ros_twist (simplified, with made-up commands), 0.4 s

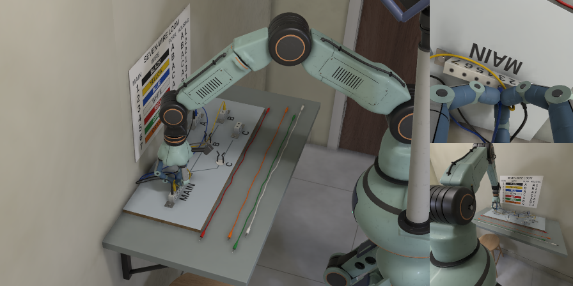R 545 179 55, 0 0 -100, 13 99 0, 2, tips 0 -10 133, 7 3 132, -8 5 133. Base. Camera -10 1444 1254, 26 -75 -61, -94 -34 2

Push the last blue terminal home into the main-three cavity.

twist: {linear: {x: 0.003, y: -0.014, z: -0.005}, angular: {x: 0.00, y: 0.00, z: 0.00}}
gripper: {position: 0.007}
thumb: {thumb_x: 0.000, thumb_y: 0.000, thumb_z: 0.000}
index: {index_x: 0.000, index_y: 0.000, index_z: 0.000}
middle: {middle_x: 0.000, middle_y: 0.000, middle_z: 0.000}
cmd_vel: {linear: {x: 0.000, y: 0.000}, angular: {z: 0.000}}
